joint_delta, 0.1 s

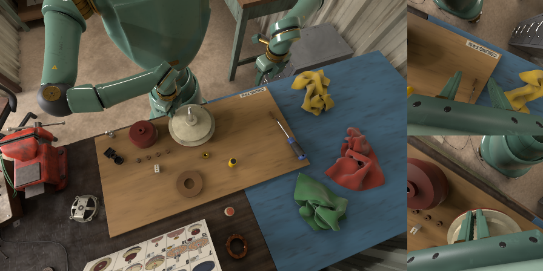R joints 87 24 -101 121 102 -104 87, 359 -68 84, 5 -6 -100, -70 71 -8, 8. L joints 70 70 -63 128 122 -118 -75, 386 306 172, -1 0 -100, -17 98 0, 54. Torso joints 291. Base. Camera 770 -78 801, -36 13 -93, 34 94 0

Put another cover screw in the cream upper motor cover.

R494499498497491503499492
